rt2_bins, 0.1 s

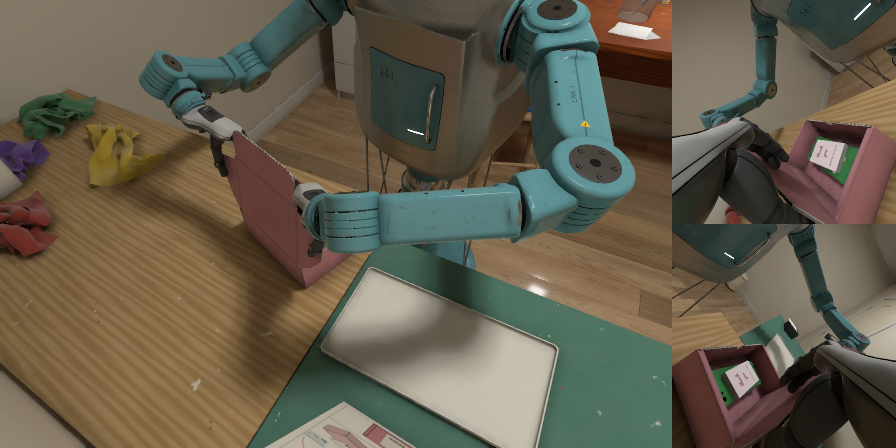R 518 -108 162, 15 31 -94, -33 91 25, 66, tips 15 6 125, 21 88 125, 4 88 125. L 524 112 164, 14 -32 -94, 38 89 -25, 64, tips 15 -7 125, 21 -86 126, 4 -87 125. Base. Camera 757 484 664, -42 -52 -75, -73 68 -6

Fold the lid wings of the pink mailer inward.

0 126 129 127 131 126 115 80 128 128 128 128 128 128 128 128 128 126 127 127 125 125 140 78 128 129 128 128 128 128 128 128 128 128 128 128
